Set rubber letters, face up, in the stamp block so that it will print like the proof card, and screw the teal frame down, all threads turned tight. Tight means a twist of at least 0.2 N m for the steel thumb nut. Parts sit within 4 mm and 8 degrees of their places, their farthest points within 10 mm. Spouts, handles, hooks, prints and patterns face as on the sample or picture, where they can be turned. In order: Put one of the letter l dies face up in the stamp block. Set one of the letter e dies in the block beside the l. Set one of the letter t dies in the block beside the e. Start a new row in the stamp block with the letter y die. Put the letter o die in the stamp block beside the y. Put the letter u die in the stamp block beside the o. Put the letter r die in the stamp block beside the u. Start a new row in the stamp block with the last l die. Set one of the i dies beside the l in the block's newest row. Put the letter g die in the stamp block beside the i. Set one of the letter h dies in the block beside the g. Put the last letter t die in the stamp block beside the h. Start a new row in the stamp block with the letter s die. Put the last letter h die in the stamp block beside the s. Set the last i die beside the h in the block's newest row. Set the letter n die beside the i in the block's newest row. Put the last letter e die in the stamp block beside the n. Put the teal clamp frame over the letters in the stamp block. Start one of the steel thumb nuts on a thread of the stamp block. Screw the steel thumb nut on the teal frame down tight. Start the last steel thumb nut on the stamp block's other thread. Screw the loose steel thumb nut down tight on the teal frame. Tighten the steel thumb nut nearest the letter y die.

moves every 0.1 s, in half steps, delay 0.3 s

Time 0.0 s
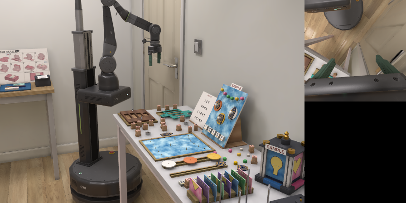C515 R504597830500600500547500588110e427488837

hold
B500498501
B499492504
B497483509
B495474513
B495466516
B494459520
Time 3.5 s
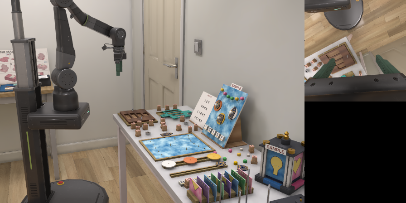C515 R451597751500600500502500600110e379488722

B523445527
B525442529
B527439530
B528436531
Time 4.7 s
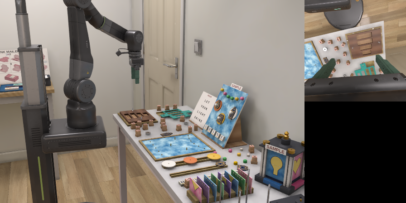C515 R479597699500600500476500597110e418488652

B518457521
B515464518
B512471514
B509477511
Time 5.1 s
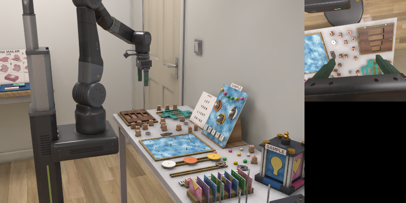C515 R491597685500600500468500595110e432488635

B506484507
B504492504
hold
hold
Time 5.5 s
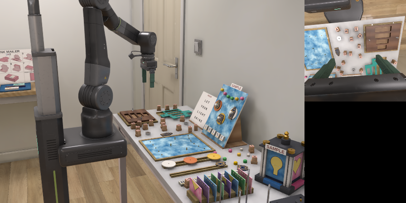C515 R495597680500600500466500594110e439488627

hold
hold
hold
hold
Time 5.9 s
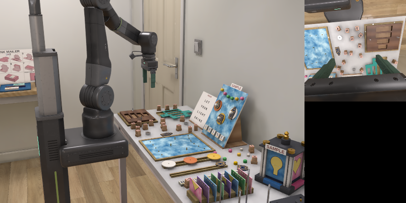C515 R495597681500600500465500594110e439488627

R503506510500494500460
R509514525500486500460
R518526547500474500460
R525538568500462500500
R532548585500452500500
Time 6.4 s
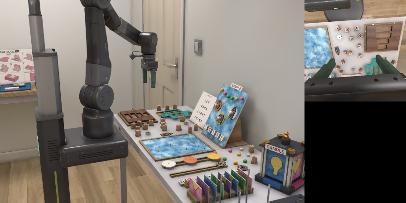C515 R496599683500600500461500592110e441488630

R535552595502448499460
R534554597502446499460
R534554597500446500500
R536554596503446501500
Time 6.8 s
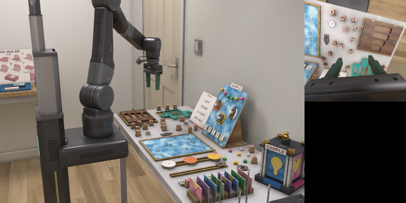C515 R503610703500600500428500570070e452492649

R536554596503444501500
R536552596502444499500
R534552597502446499500
R533552596502446499500
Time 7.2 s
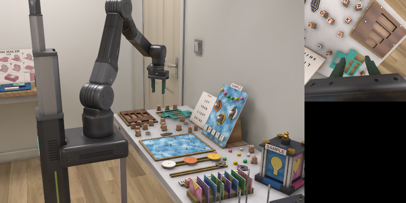C515 R510621723499600500408500539031e463502670

R535552595502446499500
R534552588502450499500
R528550578502456499500
R520546558502466499500
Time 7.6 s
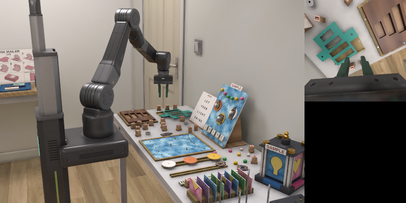C515 R519635747500600499400500494030e471517689

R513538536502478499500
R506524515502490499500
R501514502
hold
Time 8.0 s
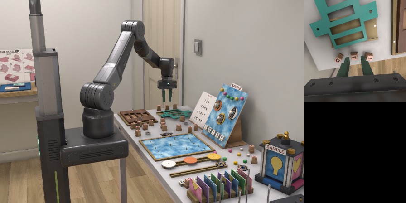C515 R523644758500600499404500472030e475531700

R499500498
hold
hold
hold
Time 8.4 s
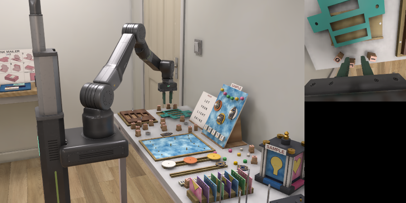C515 R523646759500600500404500471030e476532701

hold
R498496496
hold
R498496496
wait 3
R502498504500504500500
